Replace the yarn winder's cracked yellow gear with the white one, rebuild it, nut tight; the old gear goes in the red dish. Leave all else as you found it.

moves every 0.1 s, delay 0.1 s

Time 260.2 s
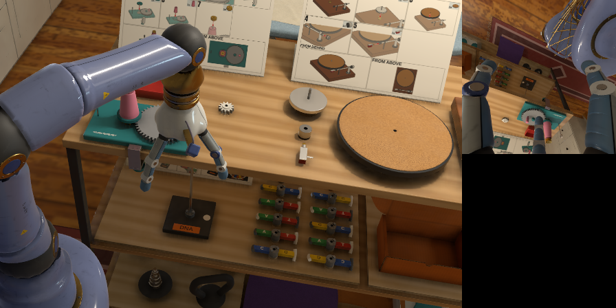C544 R488688434501600500403501525142t500418647i571541647m429541647e433624373

hold
B503499501
B511498505
B522496510
B532494514
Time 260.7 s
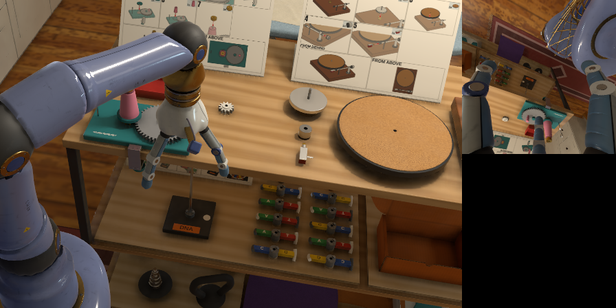C544 R489688437501600501403501524142t500418647i571541647m429541647e434624375

B540492516
B544492518
B545492519
B545491515
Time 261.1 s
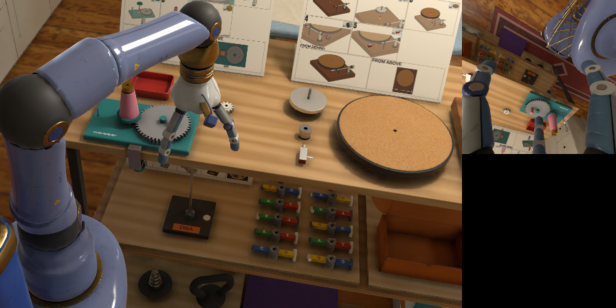C544 R496687452500600501402500519142t500418647i571541647m429541647e440624390

B541495519
B532496514
B518495508
hold
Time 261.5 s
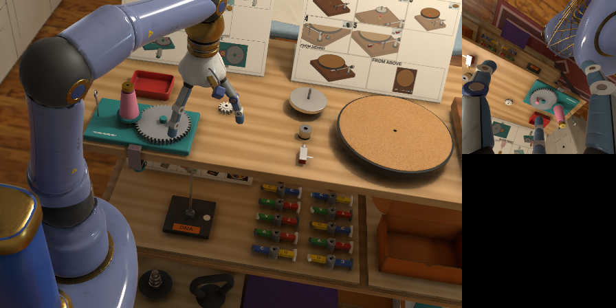C544 R496688472501600500401501515142t500418647i571541647m429541647e446622412

hold
hold
hold
hold
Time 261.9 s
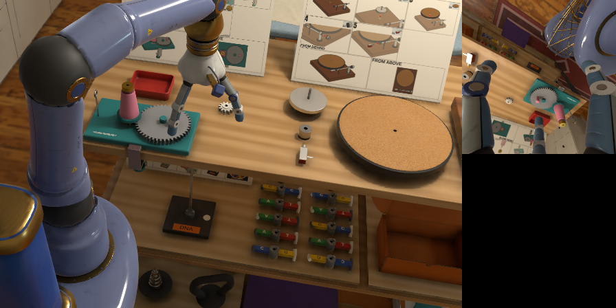C544 R496687472501600501401501515142t500418647i571541647m429541647e447622414

R495503510500507500500t500501500i499500500m501500500 B500500500
R488504518499514501500t500507500i494497500m506497500
R483504523499517501500t500512500i490494500m510494500
R482504524500517501500t500511500i490494500m509494500
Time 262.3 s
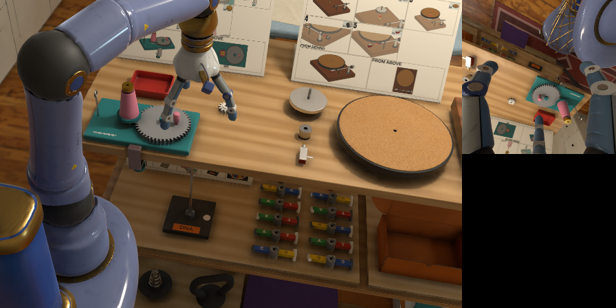C544 R492688477501600500404501527139t500422647i567539647m433539647e446622417

R481504524500517501500t500509500i491495500m509495500
R480504525500517501500t500506500i491495500m509495500
R480503525500516500500t500505500i491495500m509495500
R479503524500516500500t500505500i491494500m509495500
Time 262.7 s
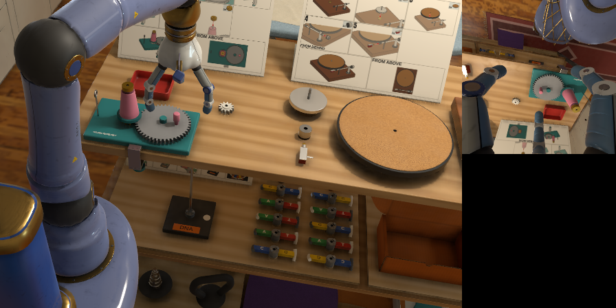C544 R484689486501600500414501550113t500434647i555532647m445532647e443621422

R480504525500517501500t500506500i491494500m509495500
R480504525500517501500t500507500i491494500m509494500
R480504525501517501500t500508500i490495500m510494500
R479503525501517500500t500508500i490495500m510494500
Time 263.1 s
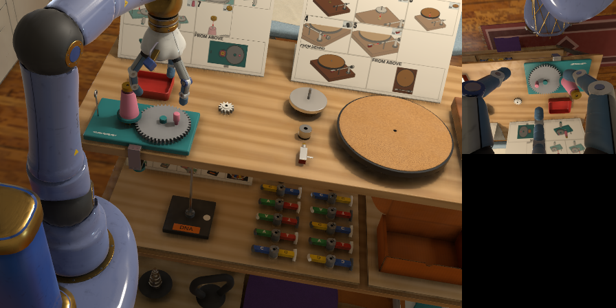C544 R475691495501600499428501570091t500442647i544525647m455526647e441620428

R480503524500517500500t500508500i490494500m510494500
R480503525500516500500t500508500i495497500m504498500
R480504525500516501500t500509500i495497500m505497500
R479504525500516501500t500512500
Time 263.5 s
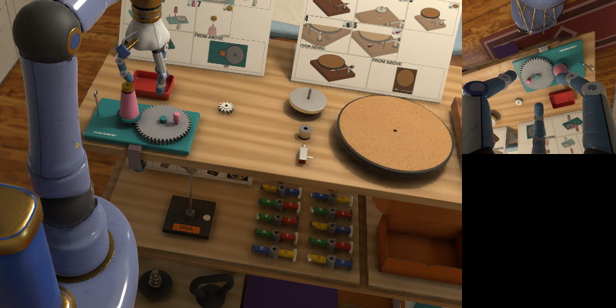C544 R466692505501600500447501585070t500452647i535520647m464520647e440621435

R480504524500513500500t500505499i492495498m508495498
R482503522501509500500t500520494i473485489m527484489
R486502518501505500500t500503500i501500500m500500499
R490502514i507504502m494504502
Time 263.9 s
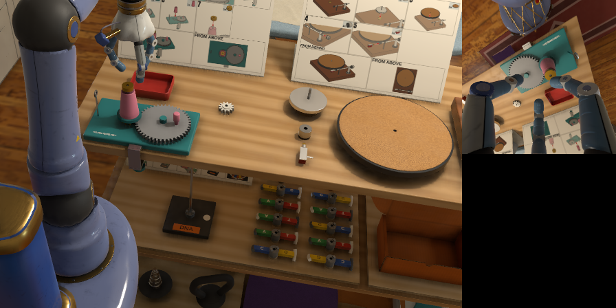C544 R457693513501600500462500593036t500468644i519511643m480511643e438621442

R494501509
R497501505
hold
Rm499501500
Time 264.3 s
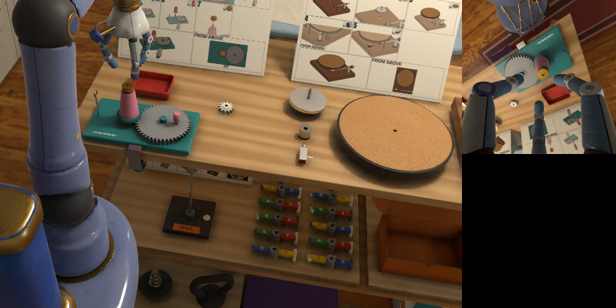C544 R455693516501600500463500593057t500463647i531518647m469518647e437622444

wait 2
R497506504500507501500t500506500i496498500m504497500
R494511506500513501500
R495515505499516500500t500506500i495498500m504497500
R498517503499516500500t500505500i496497500m504498500
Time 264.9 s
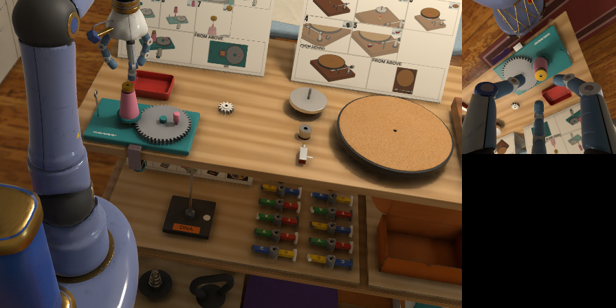C544 R453695517500600500472500596051t500467647i529517647m471517647e436622445

R501518502500517500500t500505499i495497499m505497499
R501518502500517500500t500516494i481489492m520489492
R500517502500516500500t500503499i497498499m503498499
R500517502500515500500t500496501i503502501m497502501
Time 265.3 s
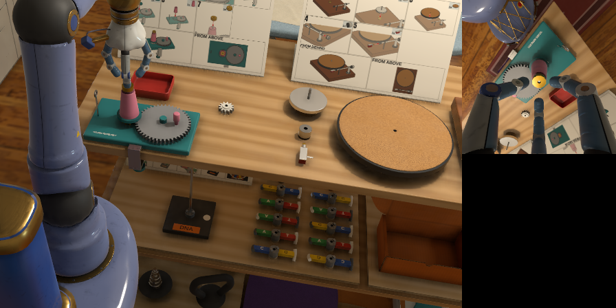C544 R453703517500600500495500600034t500476645i522512645m478512645e436622447

R501514502500511500500i508505504m491505504
R501510501500506500500m495503502
R500506502
R500503502500501500500
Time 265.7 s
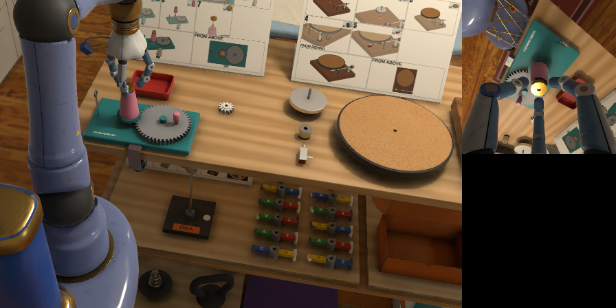C544 R453708517500600500511500599039t500472646i524514646m476514646e436623448

R500502502
hold
hold
hold
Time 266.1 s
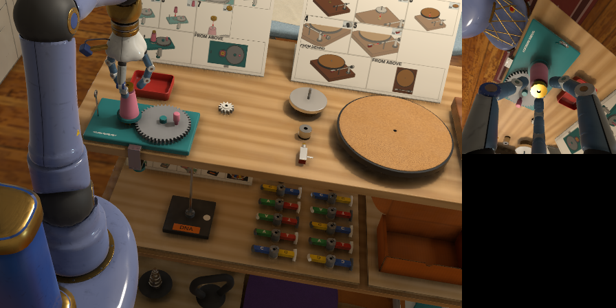C544 R453709517500600500512500599040t500472646i524514647m476514646e436623449

R501501502500511500500
R501501502500524500500
R500500502500539500500
R500500502499550500500
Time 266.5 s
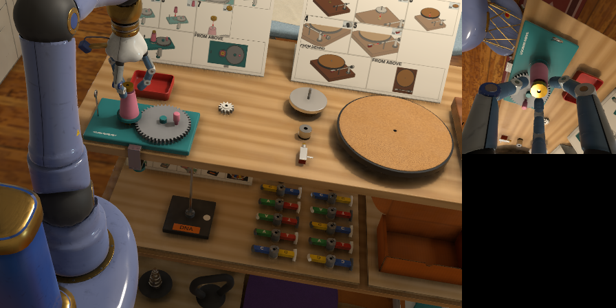C544 R453709517500600500534500594040t500472646i524514647m476514646e436623449

R500500502499556499500
R501501502499558499500
R501501502500558500500
R501501502500557500500
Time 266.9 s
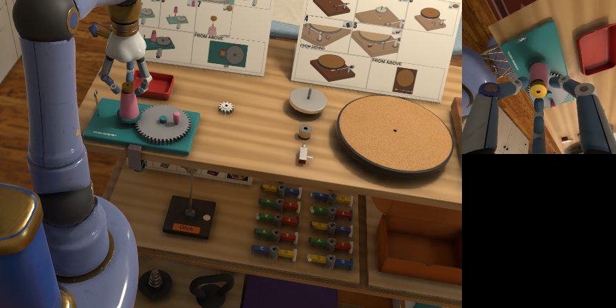C544 R453709517500600500591500541040t500472646i524514647m476514646e436623449

R500500502500557499500
R500500502499558499500
R500501501499558500500
R501501502500557500500
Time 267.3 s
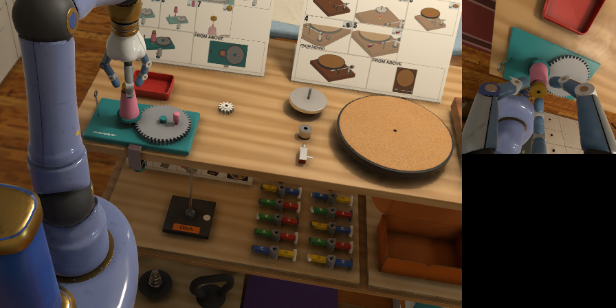C544 R453709517500600500592500460040t500472646i524514647m476514646e435623449

R500500502500557499500
R500500502499554499500
R501501502499538500500
R501501502500520500500
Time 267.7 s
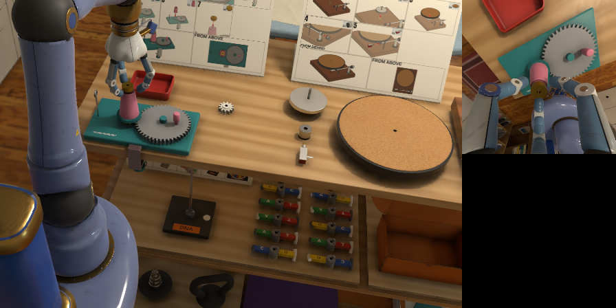C544 R453709517500600500537500407040t500472646i524514647m476514646e435623449

hold
hold
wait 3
R501501503
R501501504
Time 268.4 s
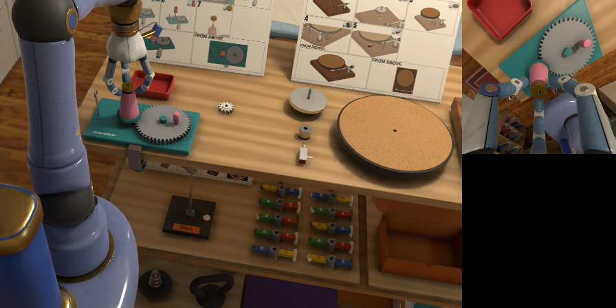C544 R453709517500600500528500404040t500472646i524514647m476514646e435623448

hold
hold
hold
Rt500504500i496497500m504498500
R500501501
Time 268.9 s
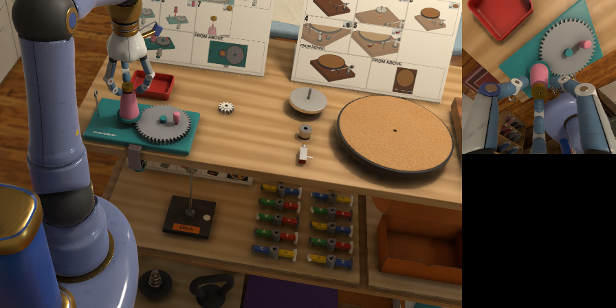C544 R453709517500600500528500404040t500472646i524514647m476514646e435623449

R500501501500499500500t500504500i496497500m504498500
R500501502500498500500t500504500i495497500m504498500
R500501502499497500500t500504500m504498500
R501501502499495500500t500504500i495498500m504498500
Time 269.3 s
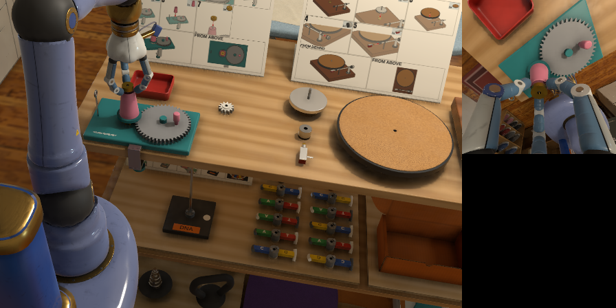C544 R453709517500600500529500404029t500477646i519510647m480511646e435623449

R501500502500484500500t500504500i499500500m500499500
R500500502500473500500t500504501
R500501502500467501500t500503498i494496497m507497497
R500501502500466501500t500509495i486491492m516492492
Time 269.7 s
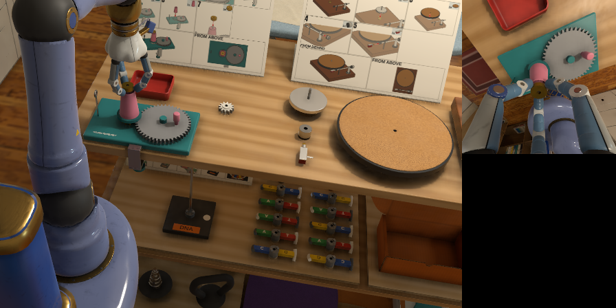C544 R453709517500600500554500416025t500480647i517511647m480510647e435623449

R501501502500468501500t500515491i479487487m522489488
R501500502500471500500t500516492i479486487m523490488
R500500502500475500500i482485488m524493488
R500500501500477500500i485483489m525495488
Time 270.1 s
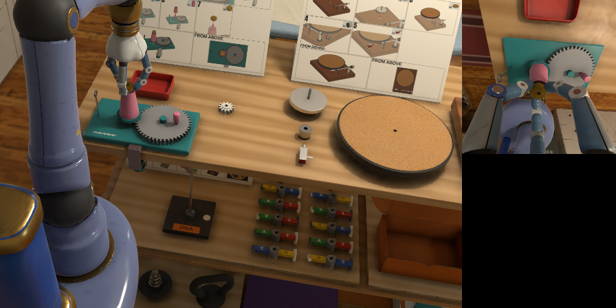C544 R453709517500600500585500447022t500481646i512513645m480505646e436623449

R501500502500479500500i485480488m525497488
R501500503500479501500i485478488m525500489
R501500503500478501500i486477487m525502489
R501500502500476500500i487476487m526503489
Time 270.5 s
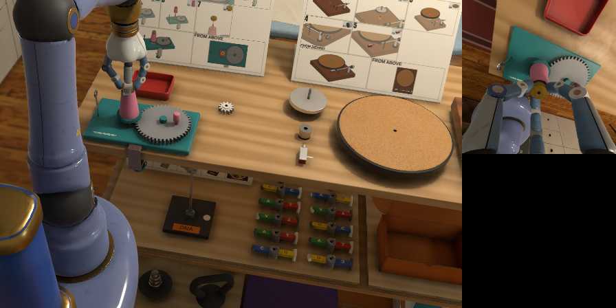C544 R453709517500600500597500476022t500481646i513513646m481503645e436623449

R501500502500470500500
R501500502500463501500
R501500502500454501500
R500500503501447501500i482484487m521493489
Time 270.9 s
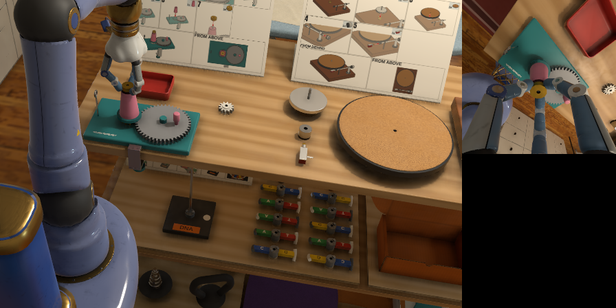C544 R453709517500600500598500522021t500481646i518505646m487512645e436623449

R500500503501443501500i478489487m515489490
R500500503500442500500i476492488m513486491
R500500503500442500500
R500500503500443501500i476492488m514486491
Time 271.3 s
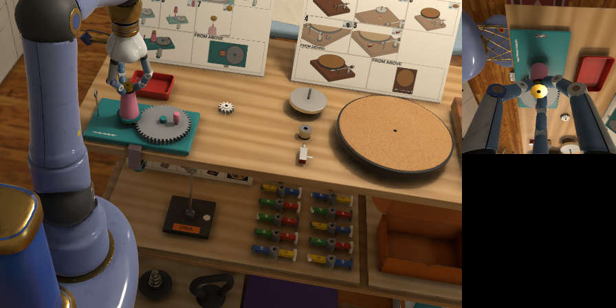C544 R453709517500600500551500586021t500481646i519504646m488513645e436623448

R500500502500443501500
R501500502500442500500
R501501502500442500500
R501501502500443501500i477491487m516486490
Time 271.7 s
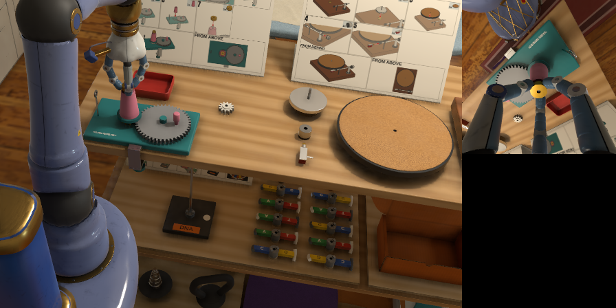C544 R453709517500600500471500596021t500481646i518506646m486511646e437623448

R501500502500443501500
R501501502500443500500i476492487m515485490
R501501502500442500500
R501501502500442501500
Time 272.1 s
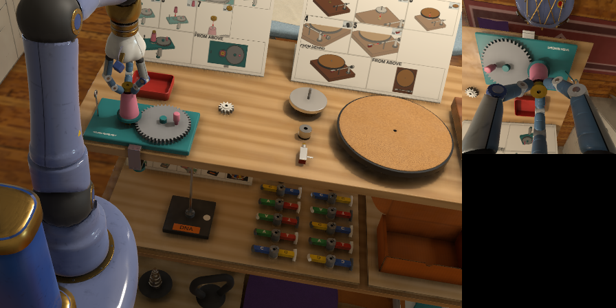C544 R453709517500600500406500534021t500481646i517508646m485510646e437623448

R502501503500443501500
R502501503501443500500
R501501503501443500500
R501501503500442500500i478489487m518486488
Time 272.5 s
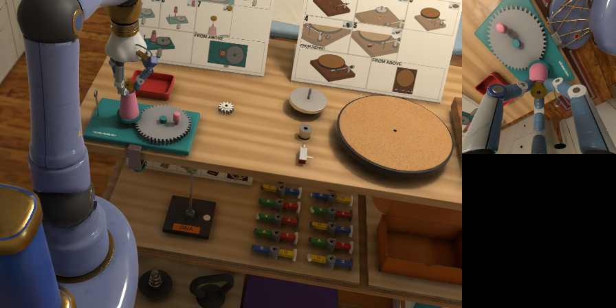C544 R453709517500600500407500463021t500481646i516509646m484510646e438623448

R501501503500442500500
R501501503500446501500
R500501503500466501500
R500501503500487500500
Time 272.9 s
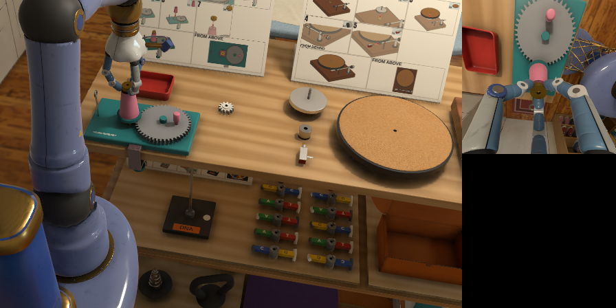C544 R453709517500600499460499409021t500481646i515509646m483510646e438623448

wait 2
R500500503t500512494i485491491m515490491
R500499503t500504499i495497498m505496498
R500499503500502500500t500499500i501500500m499500500
R500499503500504500500t500499500i501501500m499500500
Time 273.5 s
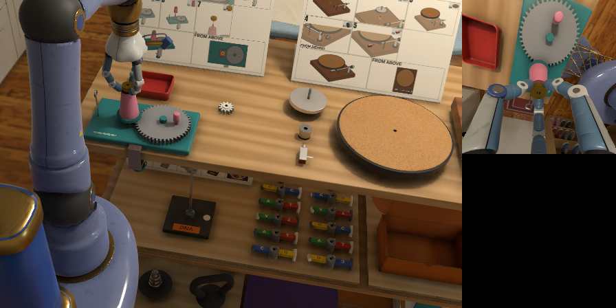C544 R453709517500600499464499407022t500481646i515509646m482510646e438623448

R500500503500508500500t500498500i501501500m499500500
R500500502500514500500t500498499i501501499m498501499
R500500502500530500500t500496500i504502499m496502500
R500500502500545500500t500496500i505503499
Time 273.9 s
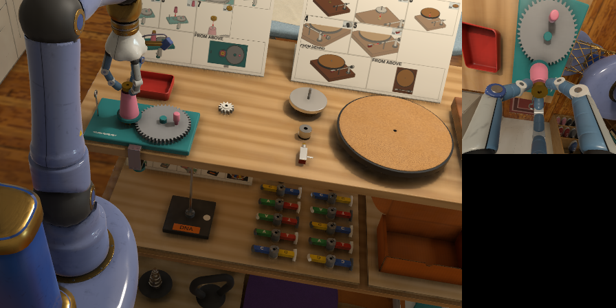C544 R453708517500600500454500411027t500479646i518511647m481511647e438623448

R500501502500553500500m498501500
R500501502499554499500t500498501i502501500
R500501502499555499500
R501501502499555500500
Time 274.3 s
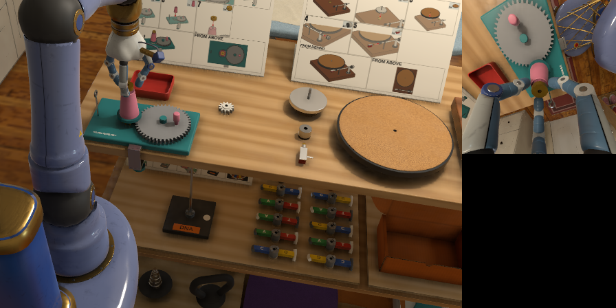C544 R453708517500600500408500462035t500475646i523513646m478512646e438623448

R501501502500555500500
R501500502500554500500m500501500
R500500502499554499500
R501501501499555500500
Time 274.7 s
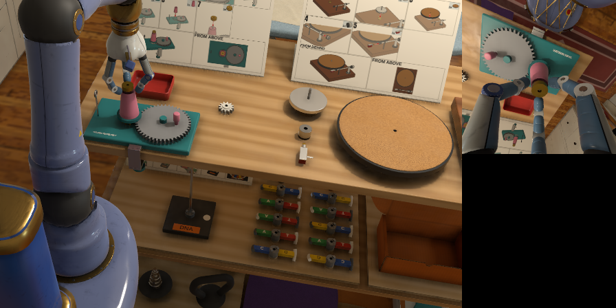C544 R453708517500600500408500539036t500474647i523513646m478513646e438623448

R501501502499555500500
R500500502500555500500
R500500502500554499500
R500501502499554499500
